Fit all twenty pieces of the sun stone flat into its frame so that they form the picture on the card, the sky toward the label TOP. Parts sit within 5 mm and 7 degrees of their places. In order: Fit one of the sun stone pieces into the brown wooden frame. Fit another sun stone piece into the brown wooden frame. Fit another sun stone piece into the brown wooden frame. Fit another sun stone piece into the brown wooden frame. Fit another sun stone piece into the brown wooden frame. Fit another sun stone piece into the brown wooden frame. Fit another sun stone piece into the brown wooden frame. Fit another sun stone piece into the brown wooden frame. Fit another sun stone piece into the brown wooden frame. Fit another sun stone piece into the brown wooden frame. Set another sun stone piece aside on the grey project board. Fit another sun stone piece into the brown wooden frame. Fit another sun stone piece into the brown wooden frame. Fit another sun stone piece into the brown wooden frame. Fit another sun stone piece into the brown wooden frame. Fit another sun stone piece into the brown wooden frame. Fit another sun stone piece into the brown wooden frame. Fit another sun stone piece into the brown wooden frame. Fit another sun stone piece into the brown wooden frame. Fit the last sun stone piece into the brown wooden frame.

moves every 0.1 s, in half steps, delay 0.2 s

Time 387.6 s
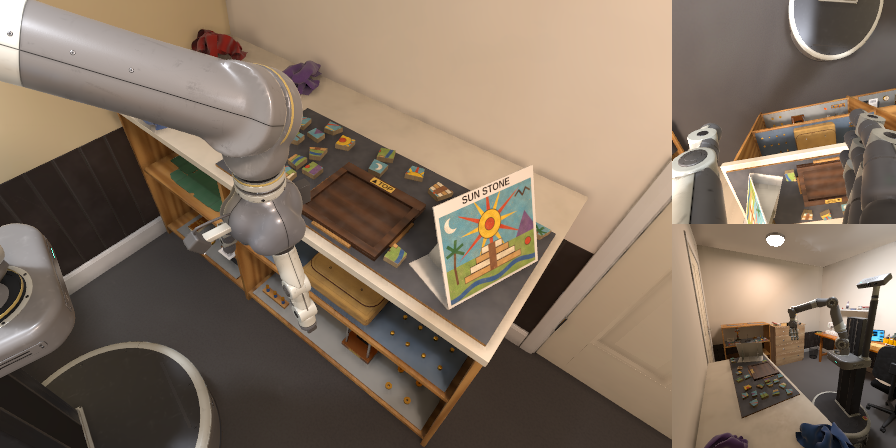C548 R478625332500600500442500581152t500408676i530590678m500590678r470590678e381537335

hold
Ri500503499r500503499
Ri500513494r500513494
Ri500520490r500520490
Ri500528482r500528482
Ri500522485r500522485
Ri500515489r500515489
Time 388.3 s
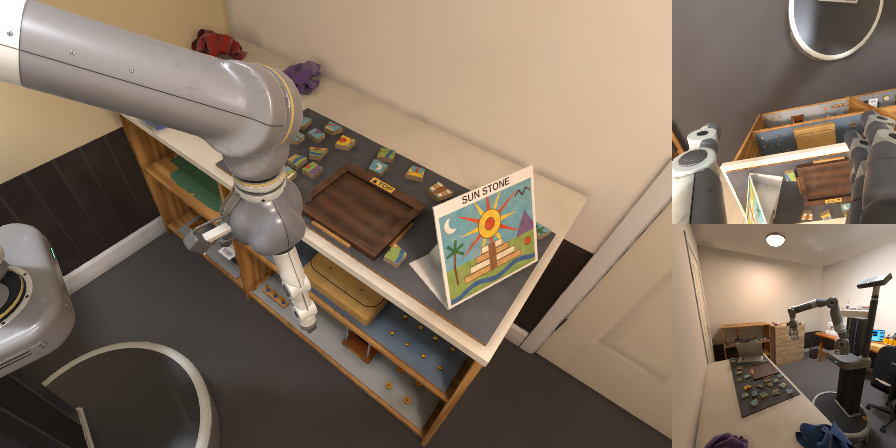C548 R478625332500600500442500581152t500408676i530605671m500590678r470605671e381537335

Ri500507494r500507494
hold
Ri500502498r500502498
R500496500i500504496r500504496
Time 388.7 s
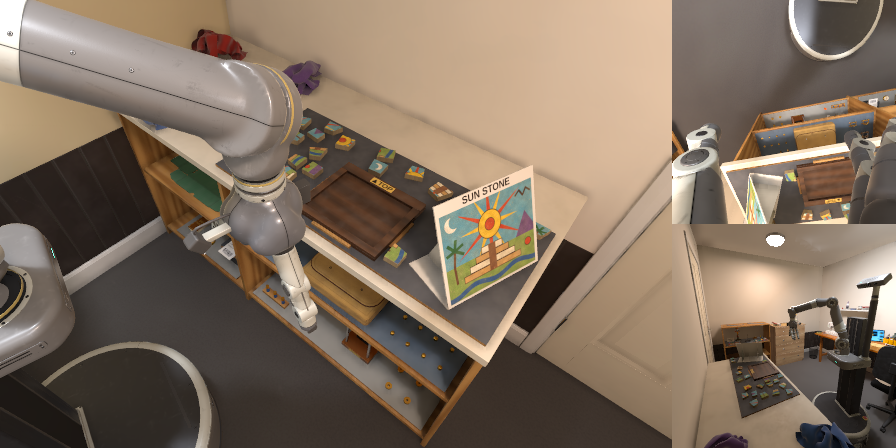C548 R478625332500600500442500581152t500407676i530623659m500590678r470623659e381537335

R500484500e500484500
R500468500e500466500
R500456500e500458500
R500448500e498458500
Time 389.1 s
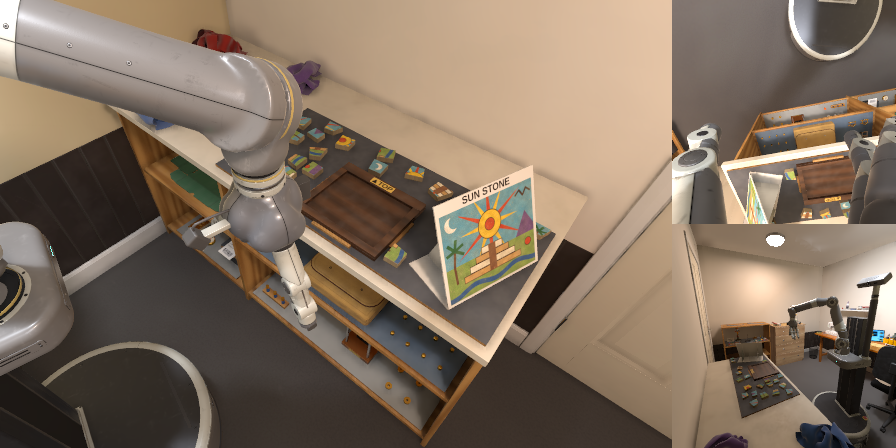C548 R478623332500600500442500581152t500407676i530622659m500590678r470622659e381535335

R500452500e498458500
R500458500e500460500
R500462500e500462500
R500462500e500462500
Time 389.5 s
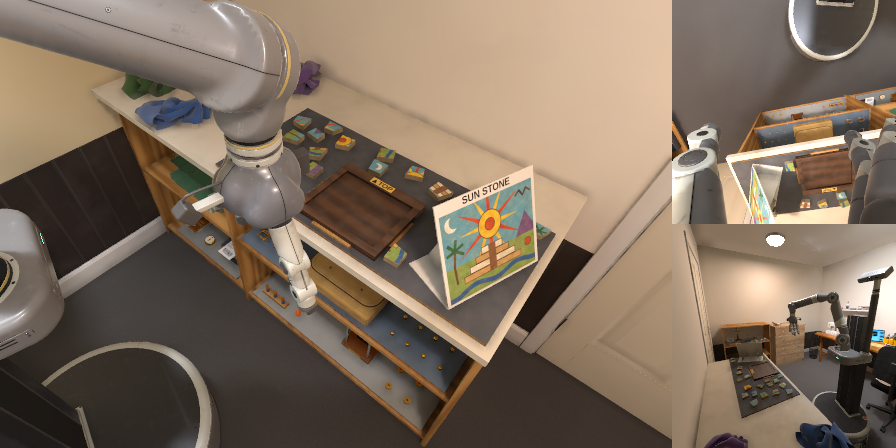C548 R478611332500600500442500581152t500407676i530622659m500590678r470622659e381524335

R500462500e500460500
R500462500e500460500
R500470500e502460500
R500482500e502470500
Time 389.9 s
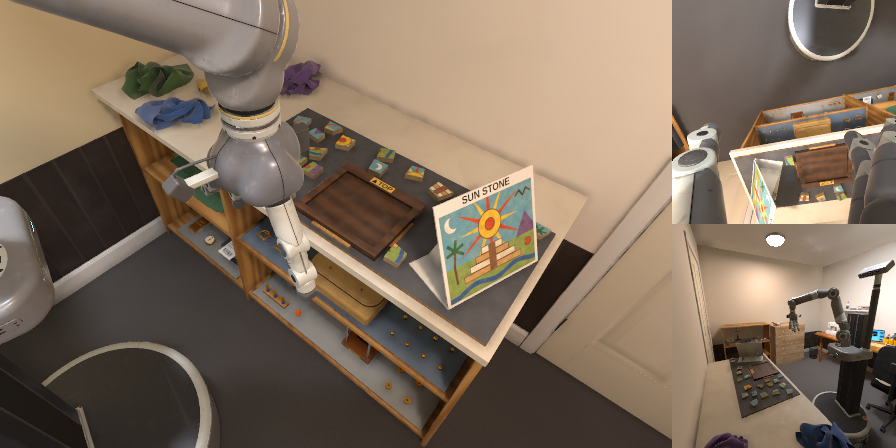C548 R479603332500600500442500581152t500407676i530622659m500590678r470622659e381517335

hold
hold
hold
hold
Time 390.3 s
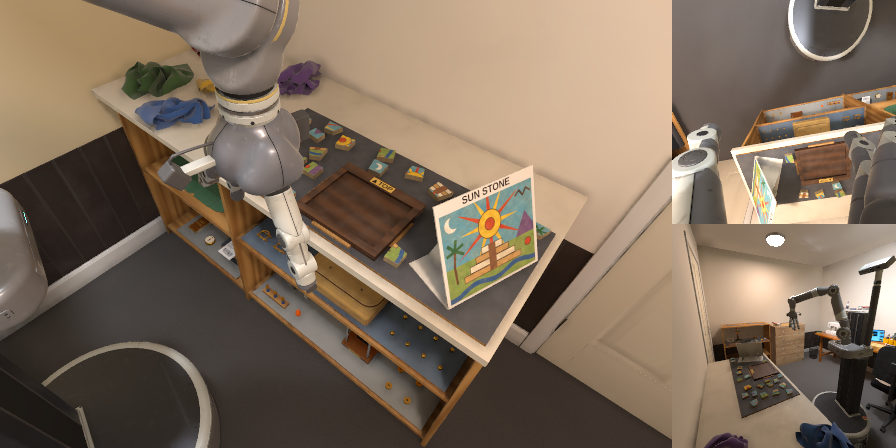C548 R479600332500600500442500581152t500407676i530622659m500590678r470622659e382511335

hold
B501500498
B503500493
R500500500 B506500484
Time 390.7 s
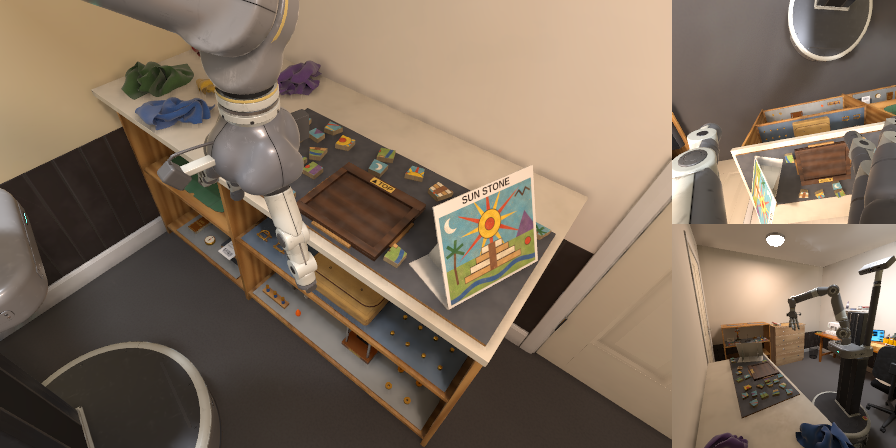C548 R479600332500600500442500581152t500407676i530622659m500590678r470622659e382511335

B509500475
R500500498 B512500468
B515499461
B517499453
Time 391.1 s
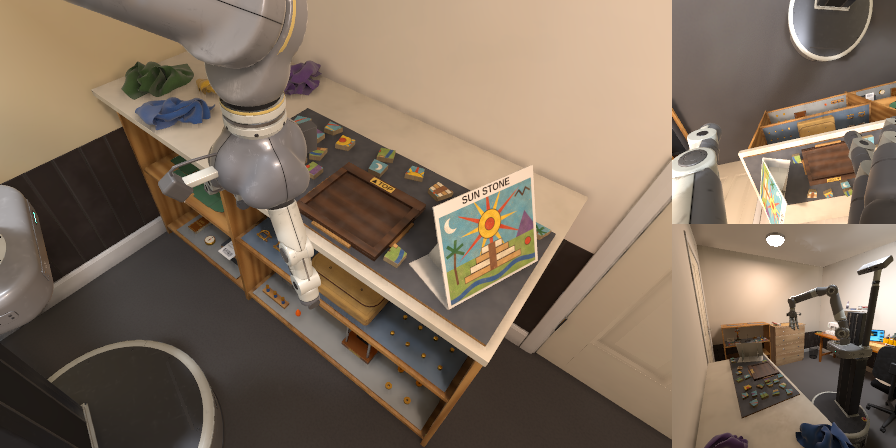C548 R481600326500600500447500585152t500407676i530622659m500590678r470622659e384511335

R502500498 B520499447
B522499442
B524499436
B526498431
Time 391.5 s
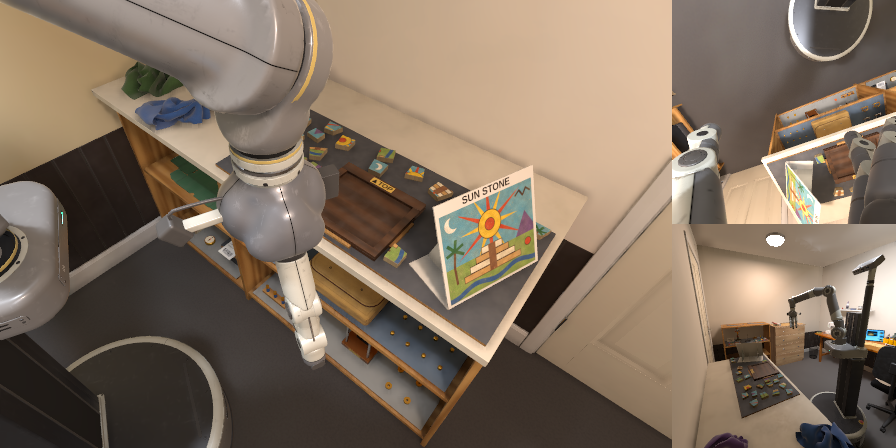C548 R487600306500600500462500593152t500407676i530622659m500590678r470622659e393511331

B528498427
R500500498 B529498425
B529498422
B530498421
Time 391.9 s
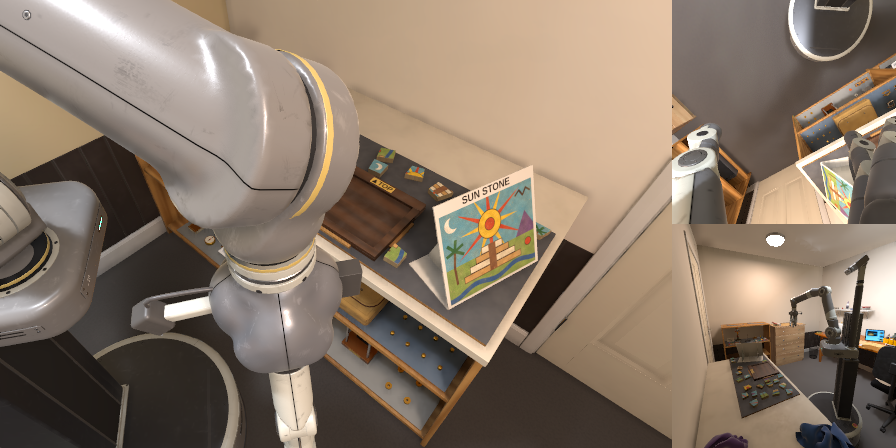C548 R489600283500600500481500598152t500407676i530622659m500590678r470622659e401511327

B530498421
B530497420
B530497421
B529498425
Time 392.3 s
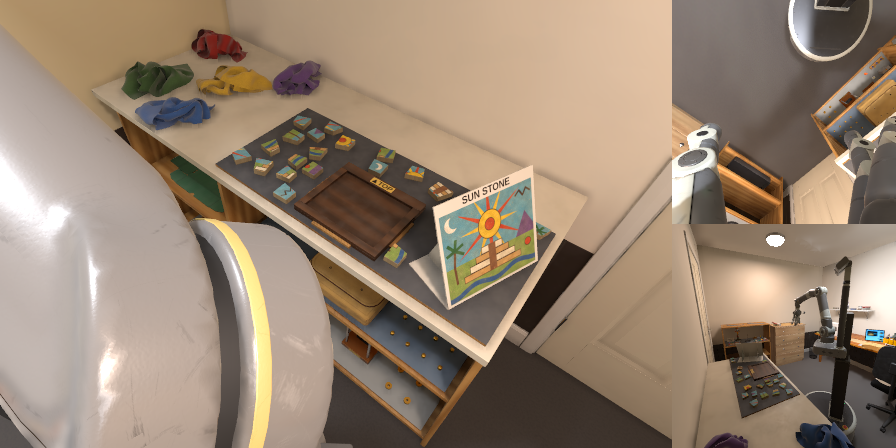C548 R484600250500600500509500600152t500407676i530622659m500590678r470622659e413511316

B528498428
B527498430
B525498434
B522498440
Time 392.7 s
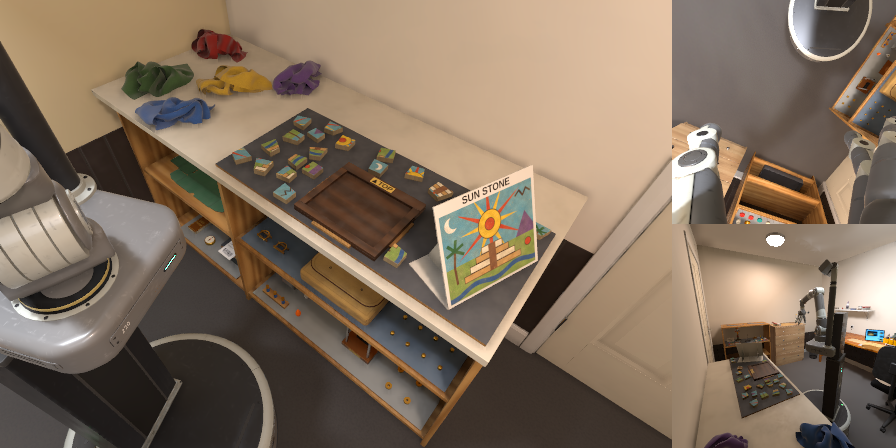C548 R475600228500600500529500596152t500407676i530622659m500590678r470622659e418511308

B520498446
R500500502 B519499453
B516499459
B513499465
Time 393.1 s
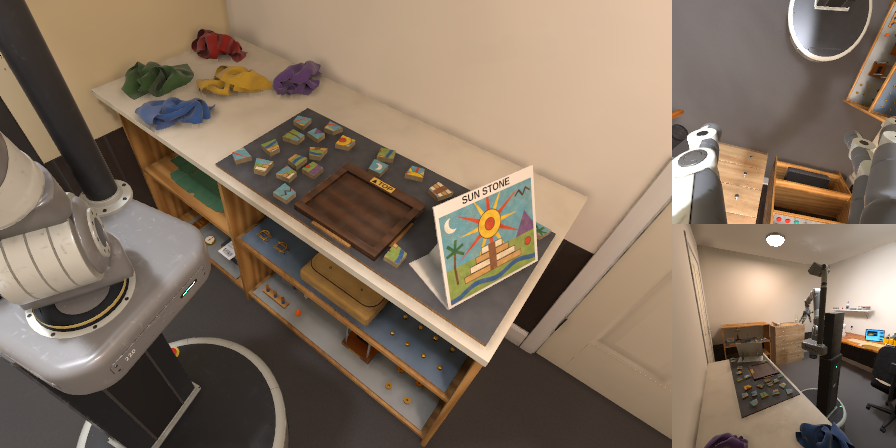C548 R463600210500600500546500589152t500407676i530622659m500590678r470622659e422511299

B510499473
B507499481
R502500502 B504499489
R502498502 B501499497
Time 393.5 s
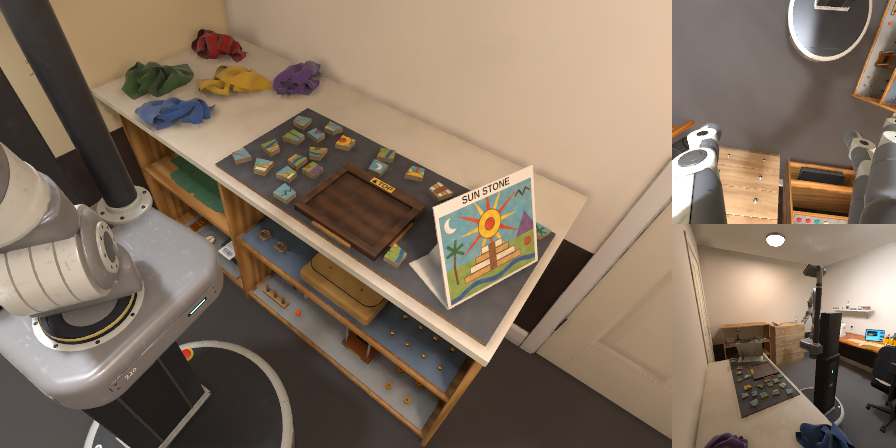C548 R455600201500600500555500584152t500407676i530622659m500590678r470622659e423511293

B501499505
B503499512
B505499521
R504502500 B506499530
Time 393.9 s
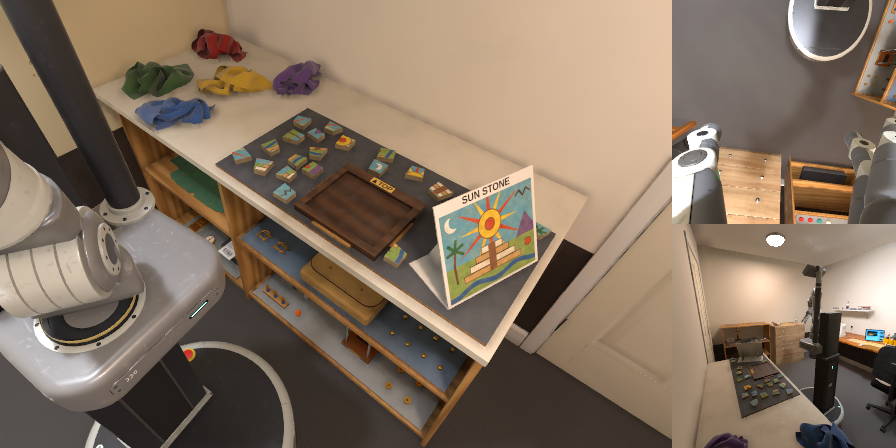C548 R457600201500600500555500584152t500407676i530622659m500590678r470622659e424511292

B508500537
B510500544
B512500551
B513500558
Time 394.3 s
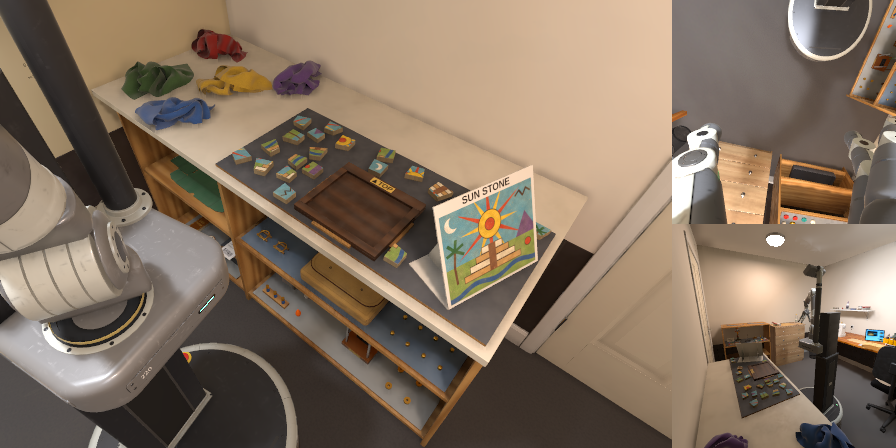C548 R471600205500600500546500589152t500407676i530622659m500590678r470622659e429511293

B514500564
B515500569
R502500502 B517501574
B518501579
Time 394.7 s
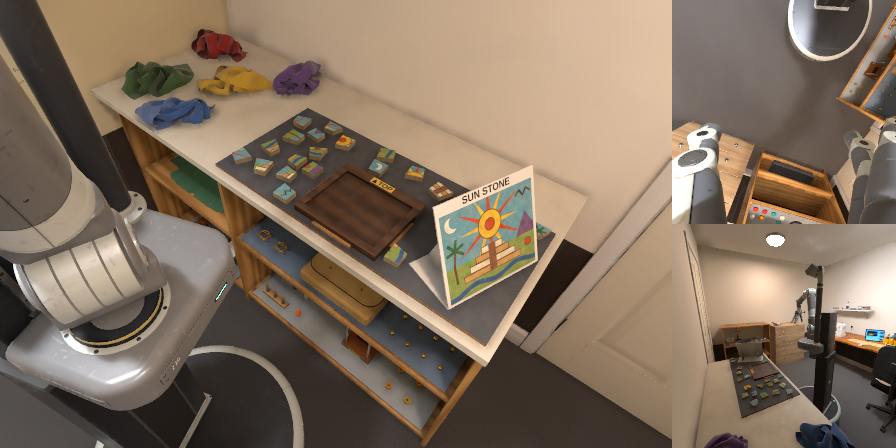C548 R497600216500600500530500595152t500407676i530622659m500590678r470622659e439511295

B518501582
B518501584
B519501586
B520501587
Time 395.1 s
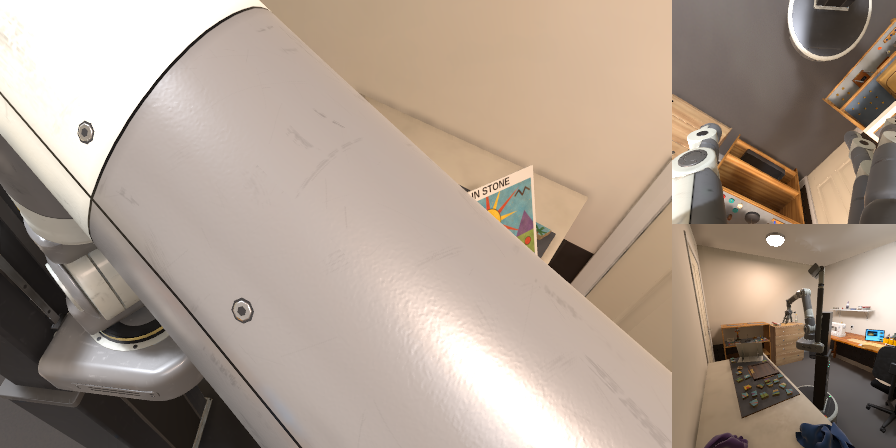C548 R527600238500600500508500600152t500407676i530622659m500590678r470622659e453511301

B520501588
B519501587
B518502585
B518502582
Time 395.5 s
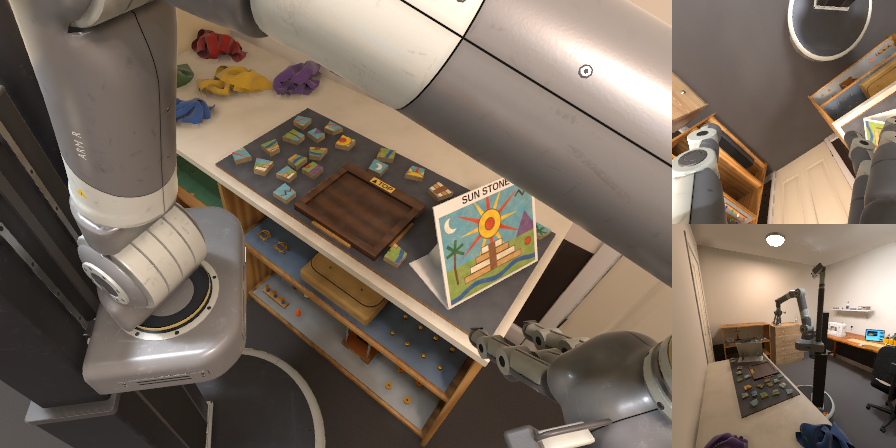C548 R556600273500600500480500598152t500407676i530622659m500590678r470622659e468511314

B518501578
B517501574
B516501571
B515501565
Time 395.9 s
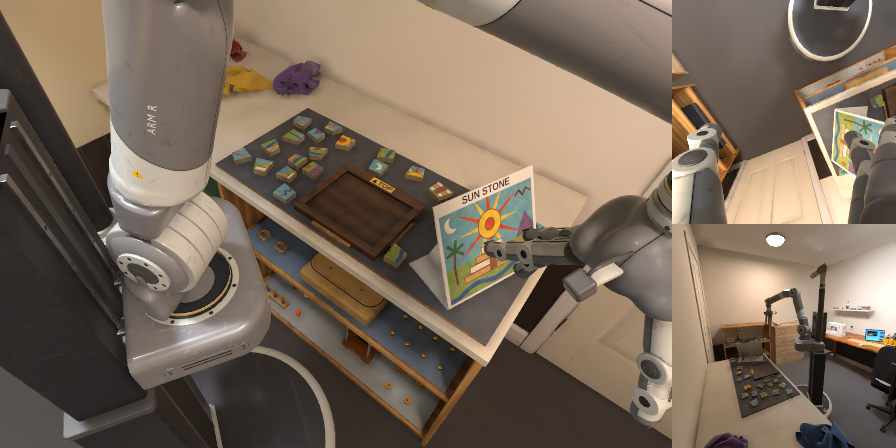C548 R571600306500600500457500591152t500407676i530622659m500590678r470622659e476511326

B513501558
B512501551
R498498498 B511501544
B509501537
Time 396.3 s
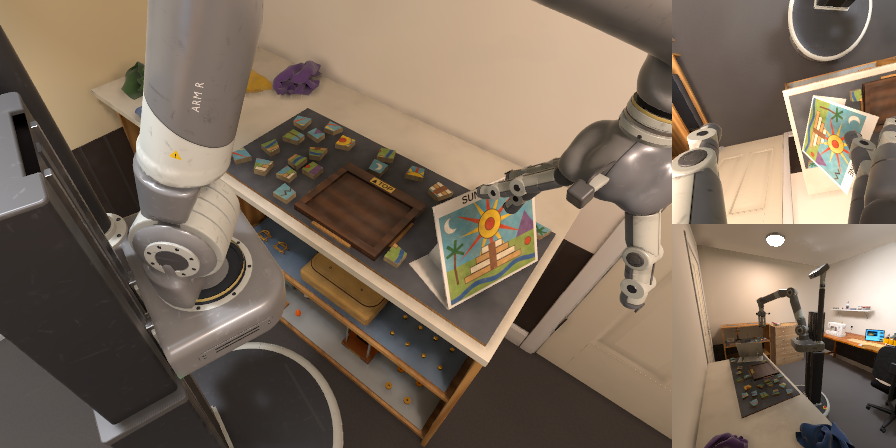C548 R577600331500600500444500583152t500407676i530622659m500590678r470622659e480511334

R500500498 B507501529
B505500521
B503500513
R500500498
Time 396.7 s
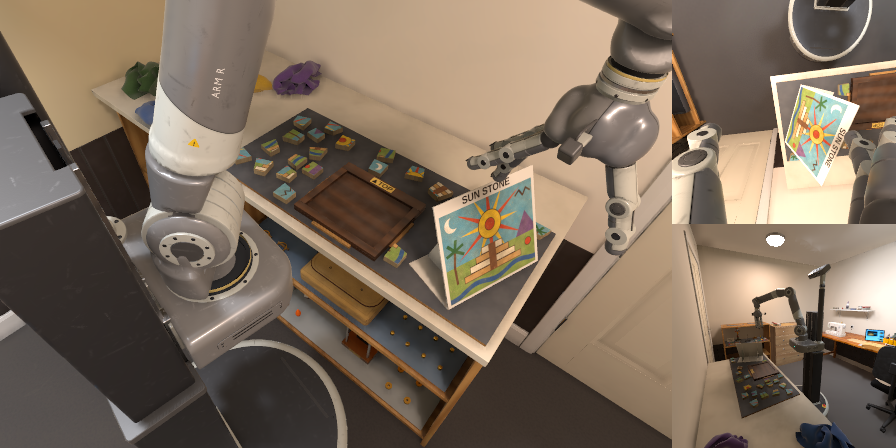C548 R579600348500600500435500576152t500407676i530622659m500590678r470622659e482511342

hold
R500500498
hold
hold
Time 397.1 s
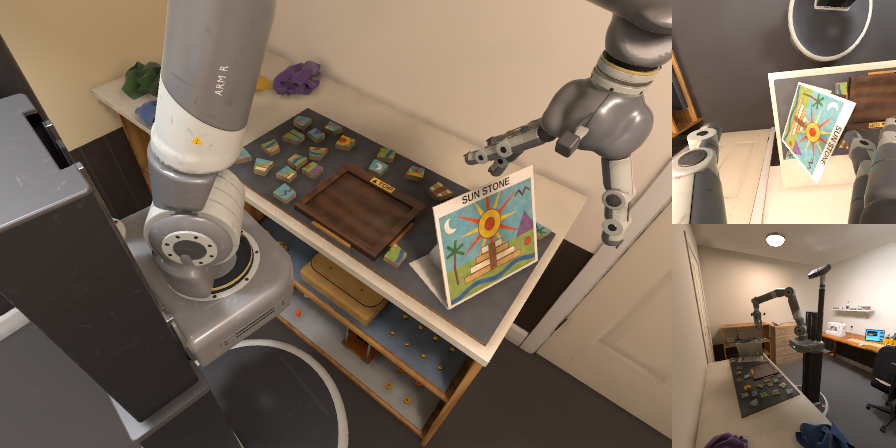C548 R579600350500600500434500575152t500407676i530622659m500590678r470622659e482511343

R489504520504500504500t500503500i500503498m500497500r500503498 B500500500
R479508543508498506500t500512500m500489500
R470510559506496504500m500489500
R466512567502496502500t500510499m500489499
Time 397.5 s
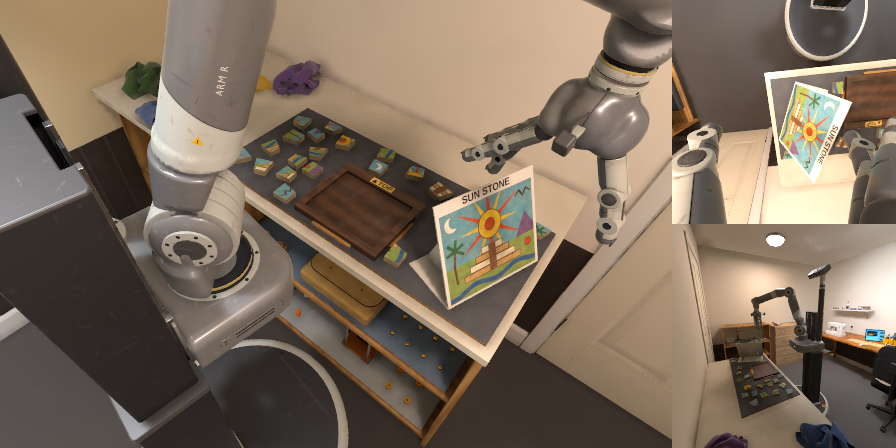C548 R578601353498600502434497575152t500409676i530623658m500588678r470623658e483511343

R462514575500496500500t500508499m500490499
R462518581500496500500t500507500m500489500
R462520583500496500500t500507500m500488500
R464522581500496500500t500507500m500488500
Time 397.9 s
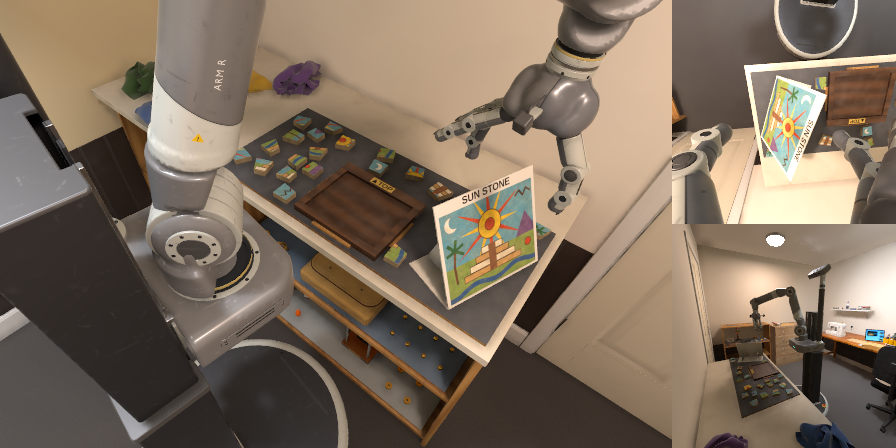C548 R569604371497600503431495572124t500423676i530625657m500571678r470625657e478510346

R466524581500494500500t500507500m500488500
R468528583500494500500t500508500m500488500
R472534583502494500500t500508499m500488500
R474536581502492500500t500509499m500488497
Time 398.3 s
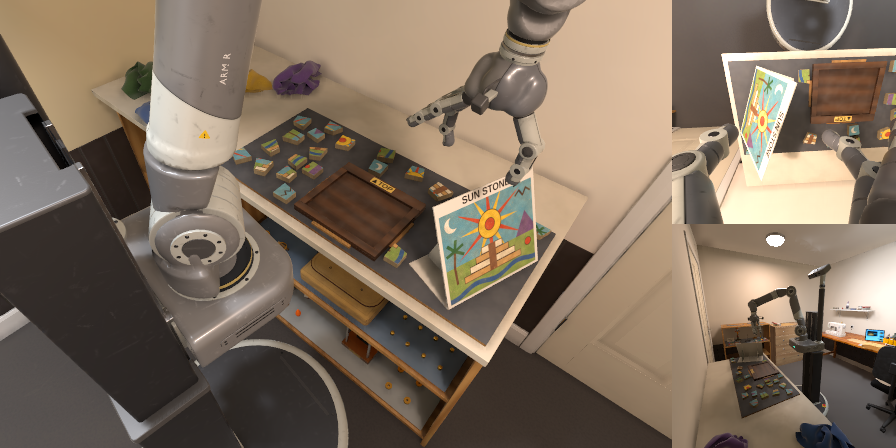C548 R562609388497600503429496570105t500430676i530625657m500559678r470625657e478510348

R476538581502492500500t500509500m500488492
R480542579502492500500t500509500m500487486
R482546580500490500500t500510500m500489485
R484548578500490500500t500510500m500496493
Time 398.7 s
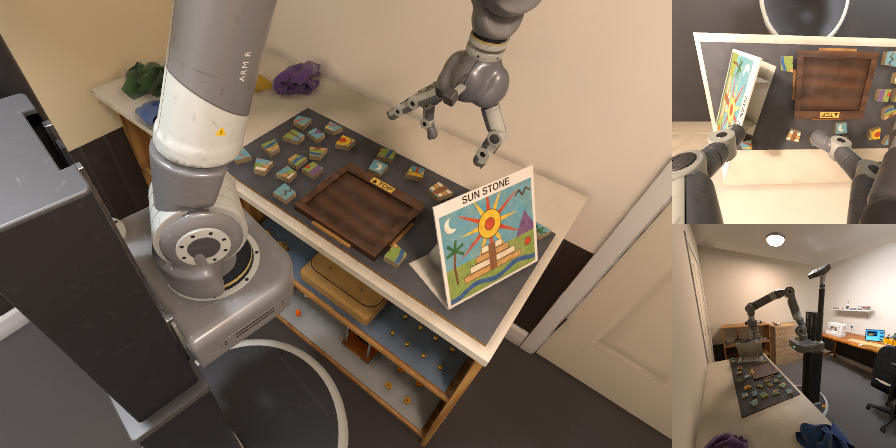C548 R557618406497600503425496566080t500439676i530625657m500542673r470625657e481512353

R484548578502490500500t500510496m500497495
R484550576502490500500t500512490m500499498
R486550576502490500500t500512486
R486552576502490498500t500511489m500499499
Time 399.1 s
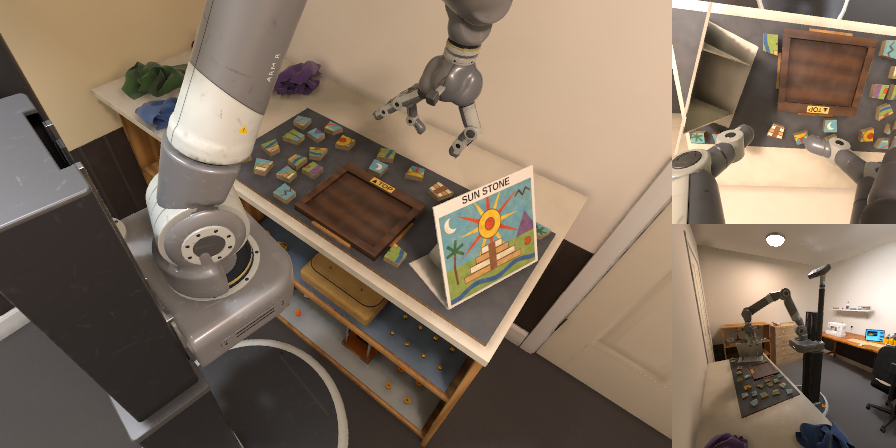C548 R553628424496600502420495560059t500451674i530625657m500534661r470625657e489516361

R486554576502490498500t500505499i500497503m500496499r500497503
R484554574502490500500t500500499i500501500m500501500r500501500
R486554574502490500500t500500495m500501500
R486554574502488498500t500501495i500501499r500501499
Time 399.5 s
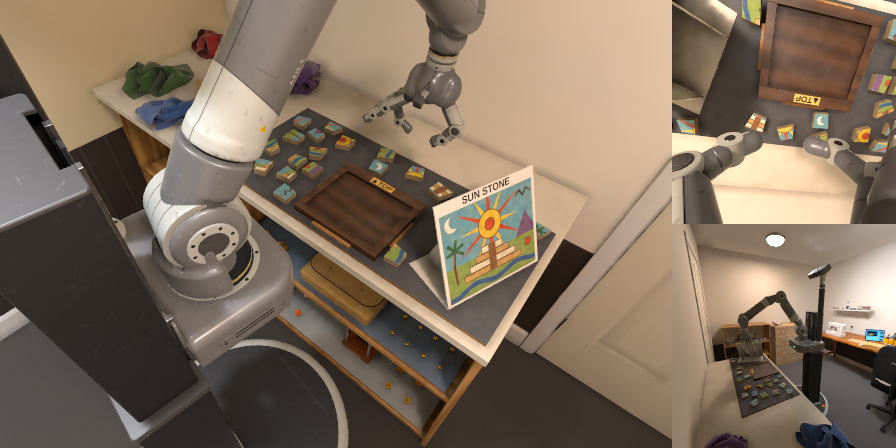C548 R550640441495600502416495554045t500463663i530624658m500532660r470624658e497523372

R484554572502488498500t500499501i500499501m500497499r500499501
R484556572502490500500t500498502i500500499m500500501r500500499
R484556572502490498500t500499500m500499500
R484556572502488498500t500502497i500502498m500502501r500502498
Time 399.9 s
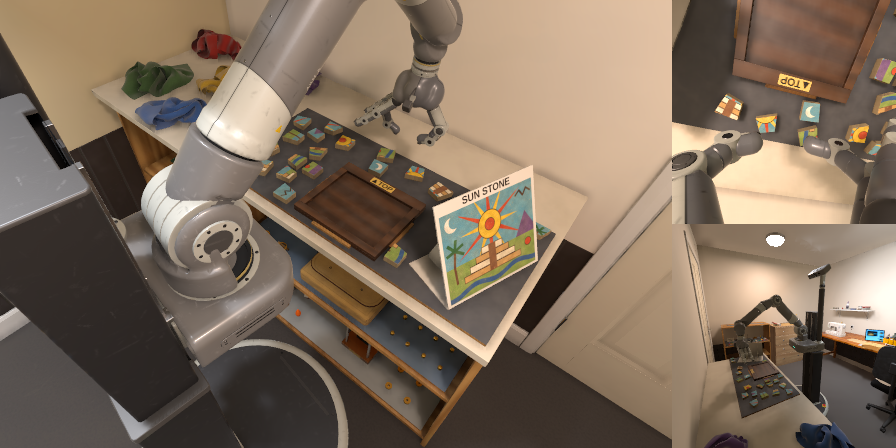C548 R547653457495600502412495547046t500463660i530623658m500532659r470623658e503532383

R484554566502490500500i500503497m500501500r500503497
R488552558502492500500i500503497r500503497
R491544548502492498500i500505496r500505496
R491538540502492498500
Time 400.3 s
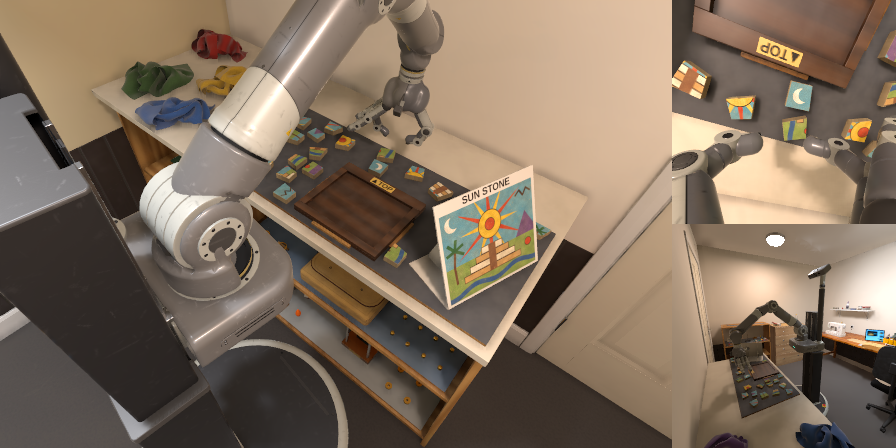C548 R543665473495600501408495540045t500464658i530621661m500533660r470621661e507544395

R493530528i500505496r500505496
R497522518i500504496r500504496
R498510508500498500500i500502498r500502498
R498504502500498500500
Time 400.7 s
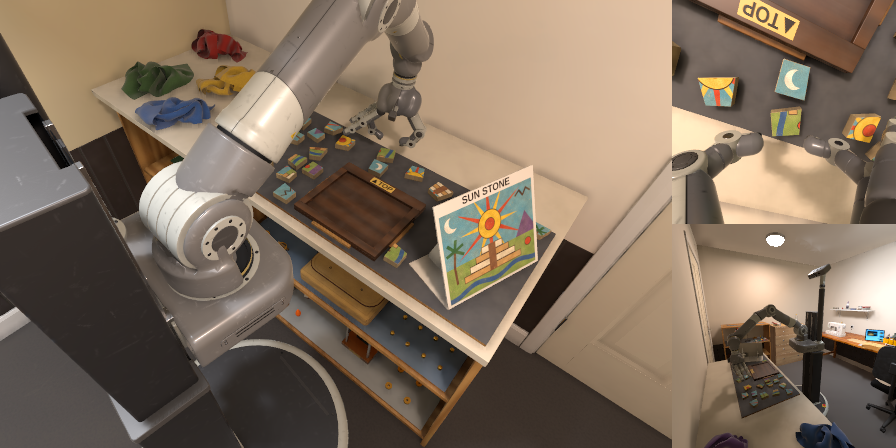C548 R542673481495600501407495536045t500464658i530624658m500533660r470624658e508553403

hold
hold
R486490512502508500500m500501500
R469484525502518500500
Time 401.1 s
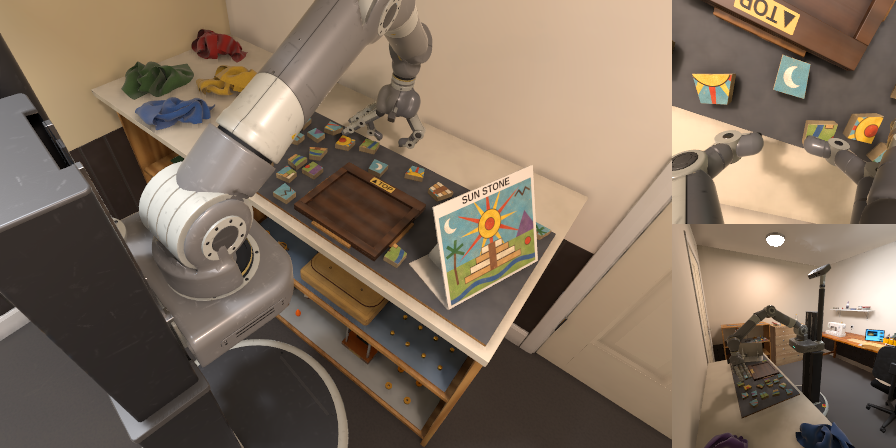C548 R542675481495600501406495535045t500464658i530625657m500533660r470625657e508554404

R455490537500524498500
R451500541498526500500
R463508531500520500500
R479510517500512500500
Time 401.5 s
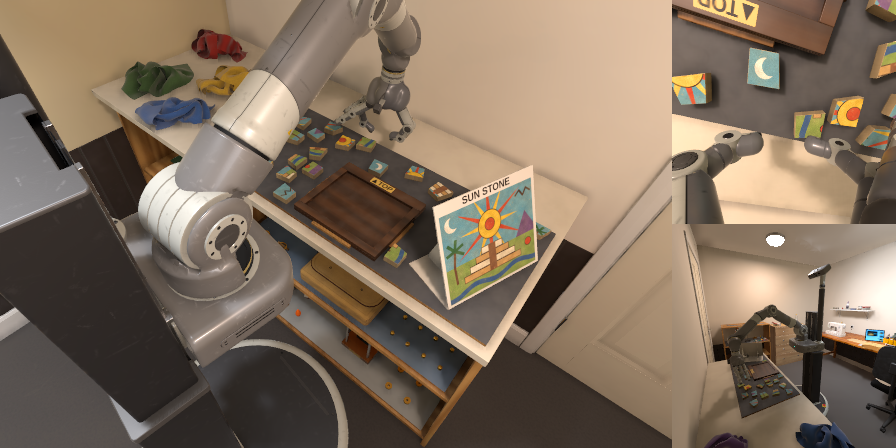C548 R534672488496600503412495548046t500464658i530625657m500534660r470625657e505553407

R492506506
hold
hold
hold
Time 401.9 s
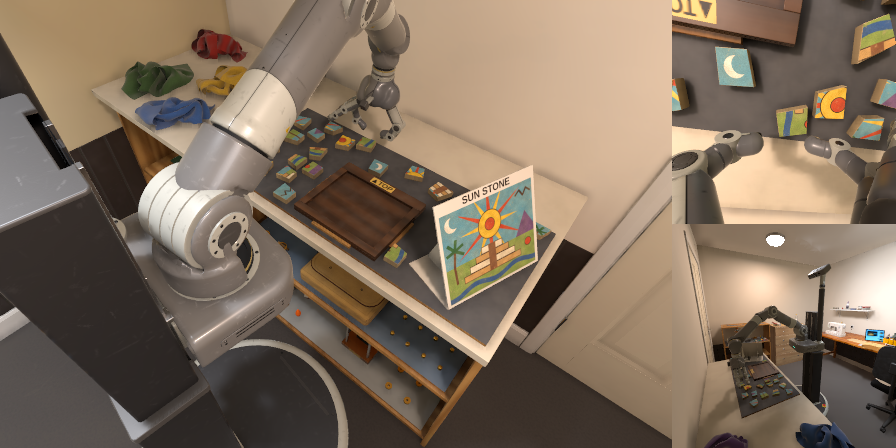C548 R530674491496600502417495555046t500464658i530625657m500534660r470625657e501555410

R494510506
R488518510502502500500
R486520510
R490518508
R496530506
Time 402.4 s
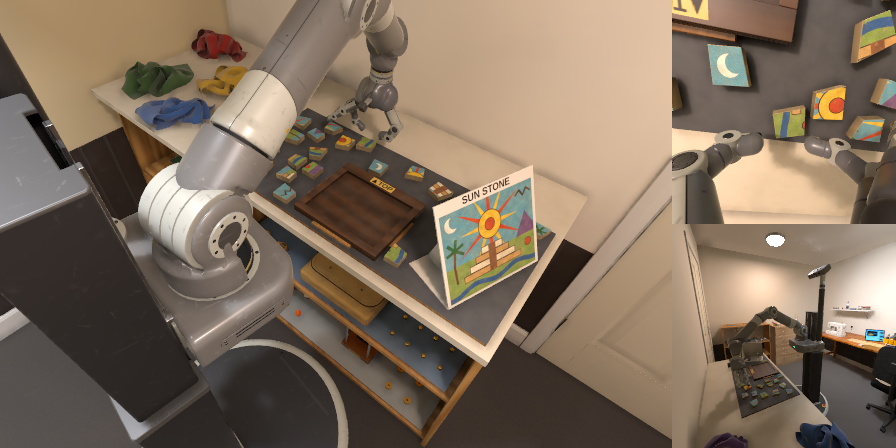C548 R528677493496600503417495556046t500464658i530625657m500534660r470625657e501557412

R500540502t500502500m500498500
R500532498t500500501i500498501m500497499r500498501
R500514500t500501500i500499500m500497500r500499500
Rt500507500m500495500
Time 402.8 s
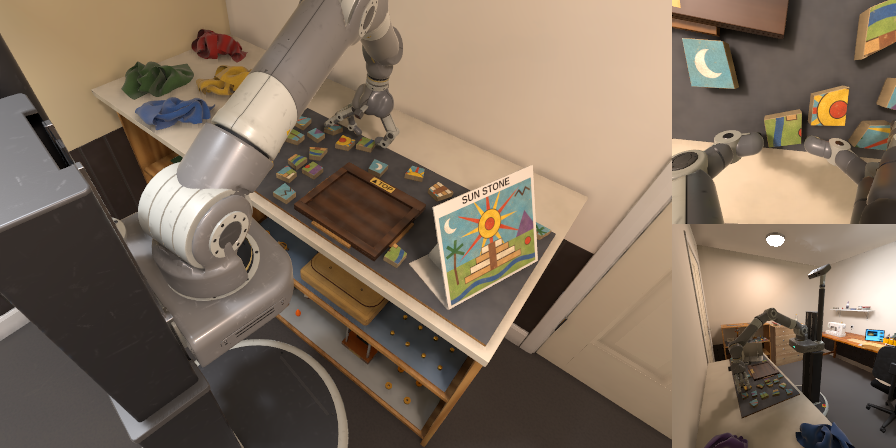C548 R527684494496600503417495556045t500465658i530625657m500533660r470625657e502561414

Rt500503499i500502499r500502499
Rt500506499m500495500
Rt500501499i500500501m500498499r500500501
Rt500503499i500496503m500495498r500496503
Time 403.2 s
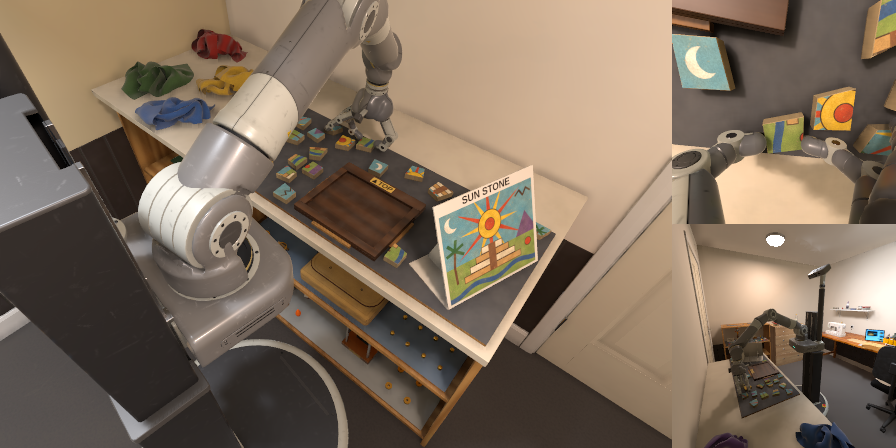C548 R527685494496600503417495556039t500468658i530625657m500530660r470625657e502561414

Ri500492507m500494497r500492507
R500494498i500493506r500493506
R500486498t500504498i500492506m500493497r500492506
R500474500i500492506m500494498r500492506
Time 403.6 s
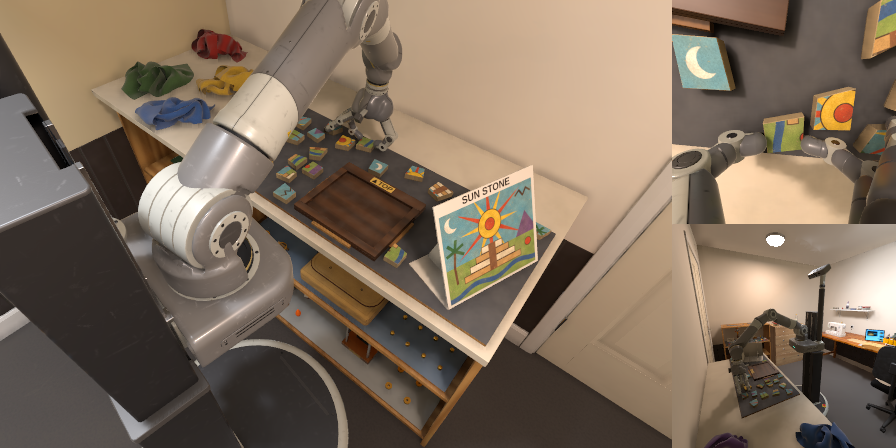C548 R527685494496600503417495556038t500468658i530621661m500529660r470621660e502561414

R500464494500504500500i500492506r500492506
R501454462500520500500i500492505r500492505
R500452428498538500500i500492505r500492505
R499464404498550500500i500493504r500493504
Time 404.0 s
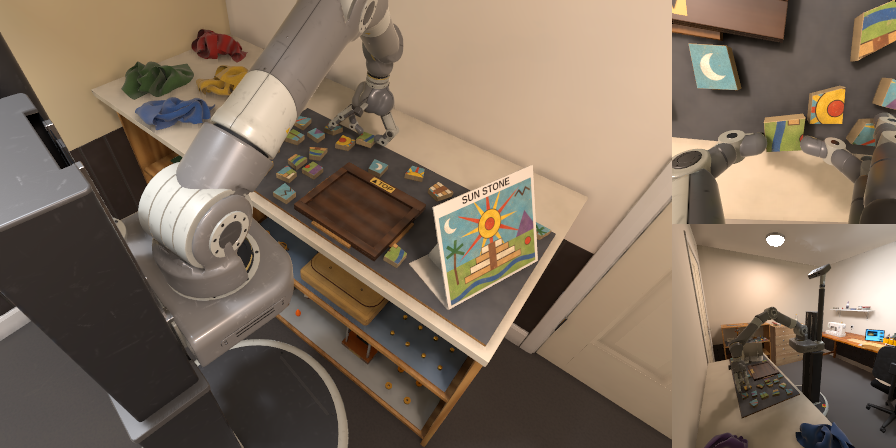C548 R527679492496600504419495559037t500468658i530611668m500529660r470611668e501558412

R497480396500556502500i500492504r500492504
R499490394500556502500
R499492392498556500500i500494503r500494503
R499494392498558500500i500494503r500494503
